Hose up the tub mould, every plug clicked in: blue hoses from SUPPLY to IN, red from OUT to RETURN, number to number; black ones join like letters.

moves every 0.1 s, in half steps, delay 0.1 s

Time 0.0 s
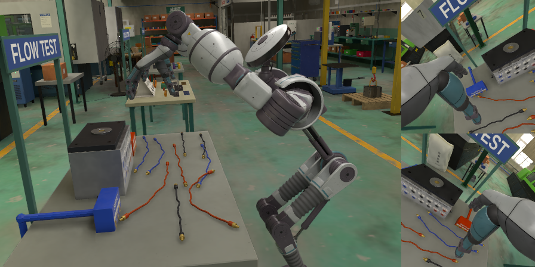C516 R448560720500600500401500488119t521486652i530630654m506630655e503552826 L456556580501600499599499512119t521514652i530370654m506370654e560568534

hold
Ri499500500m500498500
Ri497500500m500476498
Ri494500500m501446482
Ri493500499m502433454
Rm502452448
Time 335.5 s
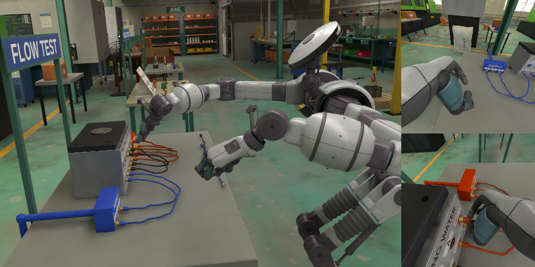C516 R416636690446579470492530595000t520547633i528575634m509556579e533586756 L505610515474583549589500546009t524463633i526420635m508446593e652596474

hold
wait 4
R491498499
R496498499
R500500500
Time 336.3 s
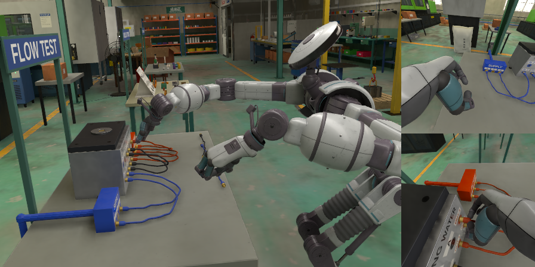C516 R416636690446578470492530595000t520547633i528575635m509556579e533586756 L505610515474583549589500546009t524463633i526420635m508446593e652596474

R504500501
R504498501
hold
hold
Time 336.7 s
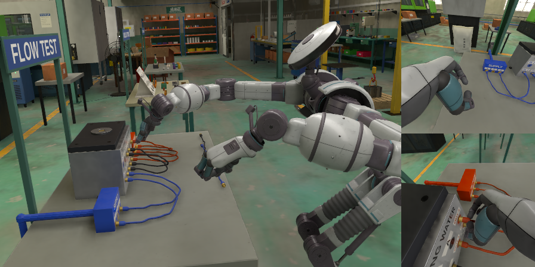C516 R417636690446579470492530595000t522547634i528574635m509556579e533586756 L505611515474583549589500546009t524463633i526420635m508446593e652596474

hold
R502498499
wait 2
R500498500t504513492i501487494m500500501
Rt503504496i500494497m500499506
Rt503494499i499502500m500501509
Rt503490500i499505501m500499511
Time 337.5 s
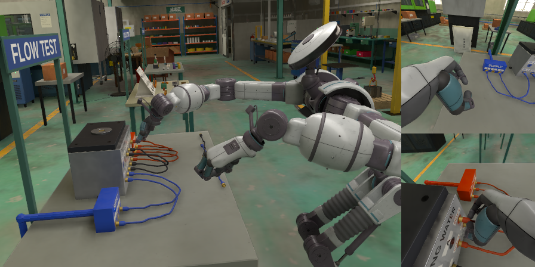C516 R417636690446579470492530595000t523545633i527574634m509555584e534586756 L505611515474583549589500546009t524463633i526420635m508446593e652596474

R505492503t502490500i498506501m500499509
R510486505t500494501
R525474511500496500500t500498500
R539466515503490501500
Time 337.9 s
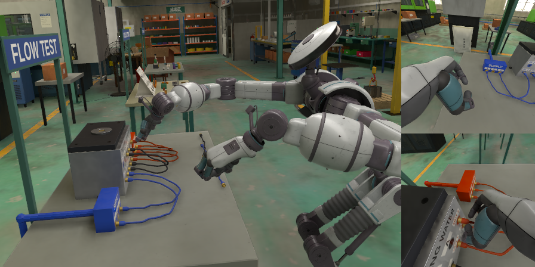C516 R419634691446579470491530595011t524536633i526580635m509554593e535585759 L505611515474583549589500546009t524463633i526420635m508446593e652596474

R556460522504482501500t500501500i500499500
R569460523504474501500
R580464524506466500500
R584468525506460500500e570482584
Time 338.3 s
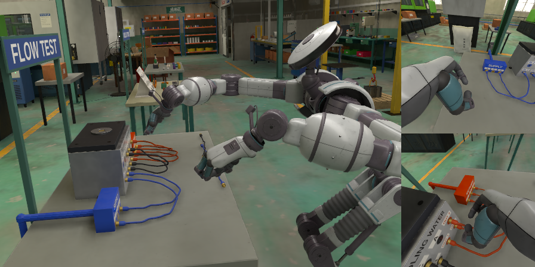C516 R432626695450579464475526593010t524537633i526579635m509554593e544581772 L505611515474583550589500546009t524463633i526420635m508446593e652596474

R589476525506458500500e580484587
R589482527507458502500e585490585
R591492527507460502500e588498580
R589494527505458503500
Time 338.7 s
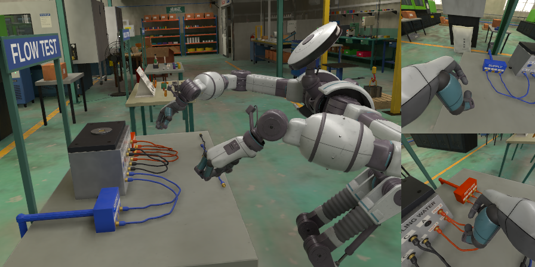C516 R450621700460581457450520584009t524537633i526579635m509554593e561579788 L505610515474583550589500546009t524463633i526420635m508446593e652596474

R591502527505458503500
R592502529505458503500
R592500529506458504500
R590500529504458505500
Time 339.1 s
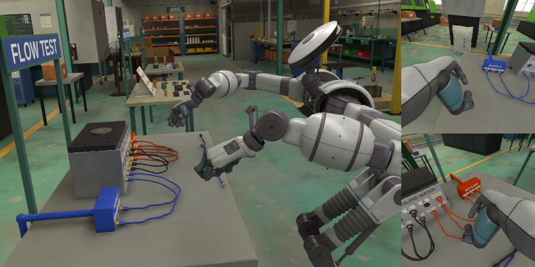C516 R469622705471582451428515567009t524537633i526579635m509554593e580581802 L505611515474583550589500546009t524463633i526420635m508446593e652595474

R590502529502458506500
R589506527502458506500e613508547
R584516525502458506500e607508538
R575530523502460506500e601514532
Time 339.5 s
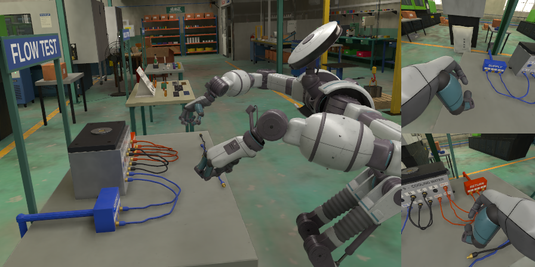C516 R487623710481582446411509545009t524537633i526579635m509554593e602583811 L505611515474583550589500546009t524463633i526420635m508446593e652596474

R566546522502460506500e590514523
R559564520502458506500
R554574518500458506500
R547580516500460506500
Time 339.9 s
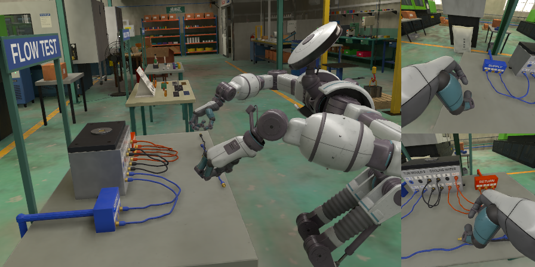C516 R500634714493583445402504518009t524537633i526579635m509554593e619586815 L505611515474583549589500546009t524463633i526420635m508446593e652596474

R535580511500466506500
R519576506499474504500
R504566501499482503500
R493552498500490500500
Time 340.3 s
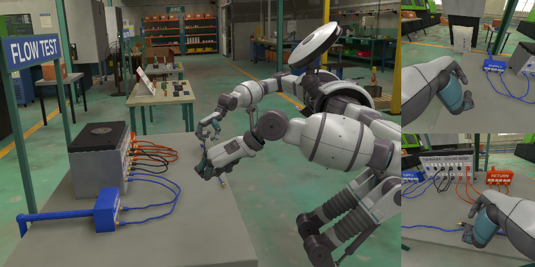C516 R505647715500583444400500500009t524537633i526579635m509554593e623589816 L505610515474583549589500546009t524463633i526420635m508446593e652596474

R491534497500496500500
R493518498
R497506499
hold
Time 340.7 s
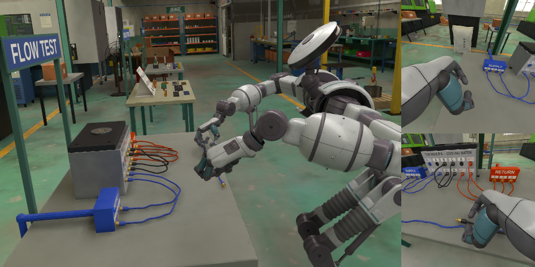C516 R504653715501583444400500497009t524537633i526579635m509554593e620590815 L505611515474583549589500546009t524463633i526420635m508446593e652596474

hold
hold
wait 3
R492508501
R485516501
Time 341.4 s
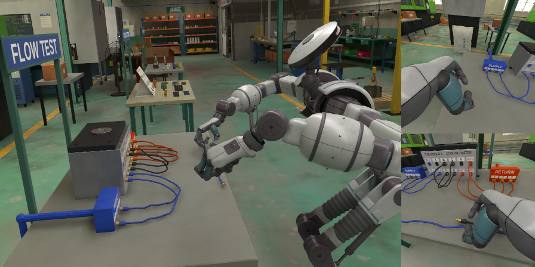C516 R504654715501583444400500497009t524537633i526579635m509554593e620590815 L505611515474583549589500546009t524463633i526420635m508446593e652596474

R474528498
R470534497500498500500e461502492
R471536495
R475530496
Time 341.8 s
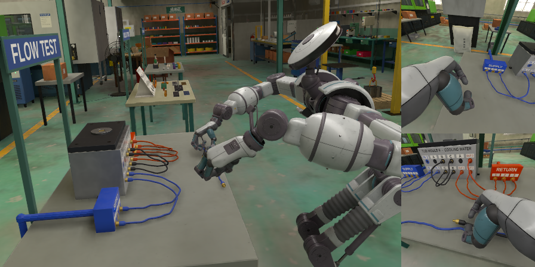C516 R498660714502583444400500496009t524537633i526579635m509554593e614591814 L505611515474583549589500546009t524463633i526420635m508446593e652596474

R485526494
R491518497
R502512499
R508506499
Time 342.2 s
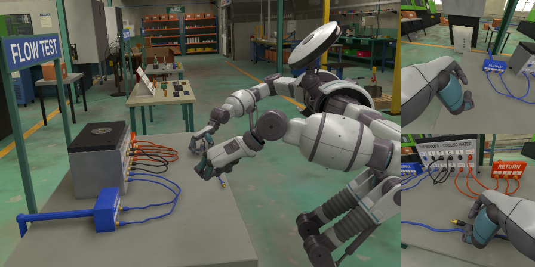C516 R496664713502583444400500496009t524537633i526579635m509554593e611592813 L505611515474583549589500546009t524463633i526420635m508446593e652596474

R513504500
R511502501
hold
hold
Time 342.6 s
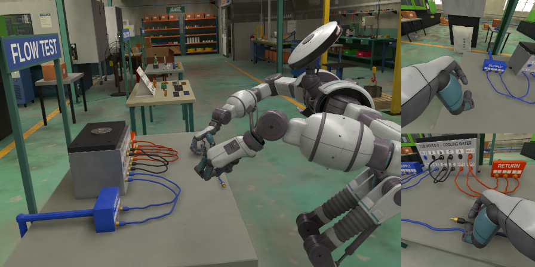C516 R498664713502583444400500497008t525538633i526579635m509554593e612592814 L505611515474583549589500546009t524463633i526420635m508446593e652596474

R502502499t499498501
hold
hold
hold
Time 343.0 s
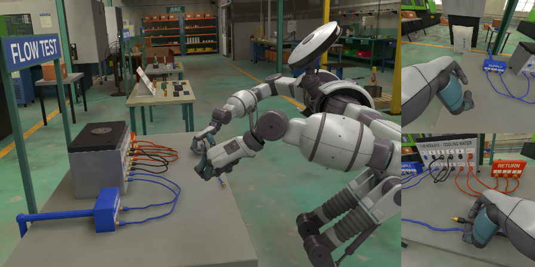C516 R498664713502583444400500496009t525538633i526579635m509554593e612592814 L505611515474583549589500546009t524463633i526420635m508446593e652596474

Rt499502500i500496500
R500504500t500504500i501495500
Ri501495500
Rt500503500i501495500
Rt499503500i500495500
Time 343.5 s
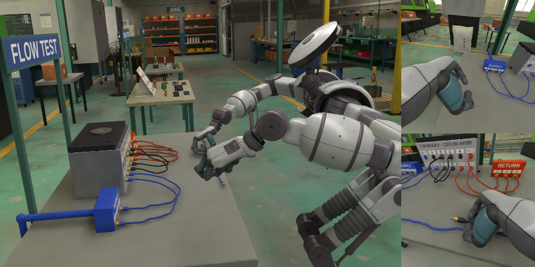C516 R498664713502583444400500496003t525541633i527574635m509554593e612593814 L505610515474583549589500546009t524463633i526420635m508446593e652596474

Rt499503500i500495500
Rt499503500i500495500
Rt499504500i501495500
Rt499504500i501495499
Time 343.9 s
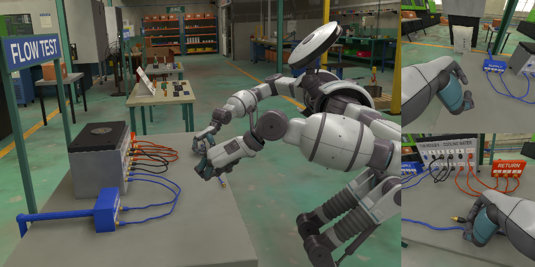C516 R498664713502583444400500496000t525543633i527568636m509554593e612593814 L505611515474583549589500546009t524463633i526420635m508446593e652596474

Rt499500500i501495499
Ri500499499
Rt500506497i501494496m500500498
Rt500513494i502489493m500499496
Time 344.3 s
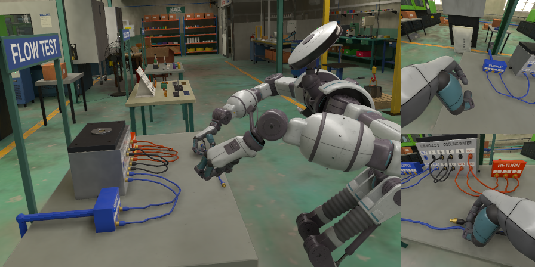C516 R498664713502583444400500496000t525543633i528566636m509554593e612593814 L505611515474583549589500546009t524463633i526420635m508446593e652596474

Rt501517492i503485490
Ri503486491m500500496
R498500501m500500496
R498492501m500500496
